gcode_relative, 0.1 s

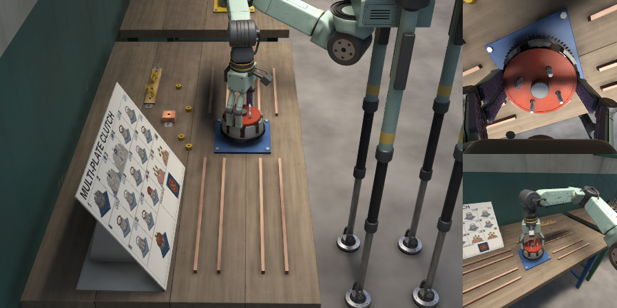R 545 241 84, 0 -1 -100, -39 -92 1, 98. Base. Camera 535 1714 1052, 2 -80 -60, -100 -2 -1

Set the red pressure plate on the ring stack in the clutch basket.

G91 G1 X0.0 Y0.0 Z0.0 A0.0 B0.0 C-0.5 S113.2
